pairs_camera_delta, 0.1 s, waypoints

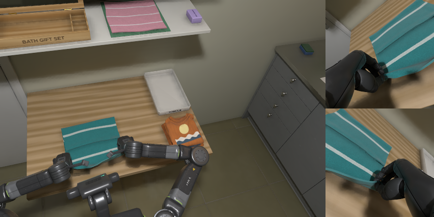R -208 220 1332, -16 61 78, -36 -77 53, 0, tips 19 48 121, 25 58 126, 4 52 124, -12 50 122, -28 52 109. L -448 283 1252, -6 58 81, 35 77 -53, 0, tips 16 -46 121, 20 -60 126, 4 -55 124, -12 -52 122, -28 -54 109. Base. Camera 1244, 9 -63 -77

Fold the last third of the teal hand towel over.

R: position x=-7 y=-30 z=-1 rotation rx=-0.4 ry=+0.3 rz=+0.0 thumb thumb_x=+0 thumb_y=+19 thumb_z=-10 index index_x=-4 index_y=-19 index_z=-8 middle middle_x=+0 middle_y=-4 middle_z=-2 ring ring_x=+0 ring_y=+0 ring_z=+0 little little_x=+0 little_y=+0 little_z=+0 | L: position x=-6 y=-29 z=-2 rotation rx=-0.6 ry=+0.2 rz=-0.2 thumb thumb_x=+2 thumb_y=-21 thumb_z=-10 index index_x=+0 index_y=+17 index_z=-7 middle middle_x=+1 middle_y=+7 middle_z=-3 ring ring_x=+0 ring_y=-1 ring_z=+0 little little_x=+0 little_y=-1 little_z=+0 | base forward=+0 left=+0 turn_left=+0.0
